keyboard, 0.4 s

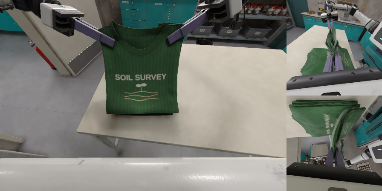R 93 174 357, -84 52 -16, 0 -29 -96, 7. L -108 183 352, 89 43 -13, 0 -29 -96, 8. Base. Head 0 55. Camera 1223, 0 82 57, 100 0 0

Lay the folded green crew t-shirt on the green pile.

R> f23 w24 k3 x1 L> f24 w24 k3 x1
